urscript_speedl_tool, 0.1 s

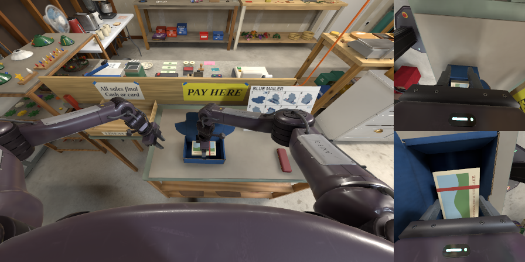R 41 691 358, 0 100 -1, -3 -1 -100, 90. L -188 623 349, 34 94 -1, 3 0 100, 40. Base. Head 0 55. Camera 775, 0 82 57, 100 0 0

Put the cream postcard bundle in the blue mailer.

speedl(in_tool([-0.002, 0.003, 0.149, 0.00, 0.00, 0.00]), a=5) # right
rq_move(59) # right
speedl(in_tool([-0.003, 0.000, 0.001, 0.00, 0.00, 0.00]), a=5) # left
rq_move(163) # left
set_base([0.000, 0.000, 0.00])
set_head([0.00, 0.00])
